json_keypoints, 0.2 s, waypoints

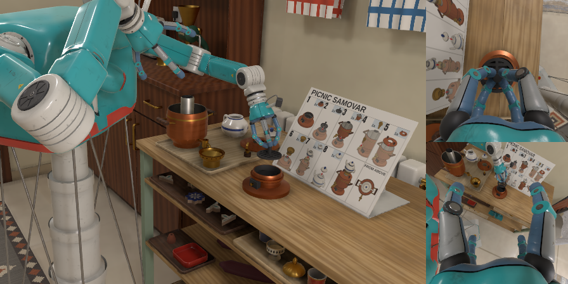R 319 -61 466, 27 73 -62, 68 -60 -41, 126, tips 0 -73 123, 72 0 123, 0 72 123, -72 0 123. L 506 307 147, 42 -30 -86, 12 -92 38, 10, tips 0 12 122, 11 0 122, 0 -11 122, -12 0 123. Base. Camera 734 -1048 675, -27 89 -36, 95 30 4
{"right": {"points": [286.0, -148.8, 540.7, 268.8, -16.6, 496.3, 368.6, -104.6, 435.9], "thumb": [0.0, -72.6, 123.2], "index": [72.4, 0.0, 123.3], "middle": [0.0, 72.4, 123.3], "ring": [-72.4, 0.0, 123.3]}, "left": {"points": [455.5, 342.9, 249.6, 507.8, 293.2, 152.5, 504.1, 320.8, 141.0], "thumb": [0.0, 12.3, 121.9], "index": [11.4, 0.0, 122.4], "middle": [0.0, -11.2, 122.4], "ring": [-11.7, 0.0, 122.6]}, "base": [0.0, 0.0, 0.000]}

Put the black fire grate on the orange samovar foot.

{"right": {"points": [285.9, -148.7, 540.7, 268.6, -16.5, 496.3, 368.4, -104.5, 435.9]}, "left": {"points": [462.7, 330.4, 228.0, 511.6, 282.5, 128.9, 510.1, 300.9, 121.3], "thumb": [0.0, 3.3, 116.7], "index": [-4.0, 0.0, 113.3], "middle": [0.0, 4.4, 113.2], "ring": [4.3, 0.0, 113.2]}, "base": [-0.2, 0.0, 0.000]}
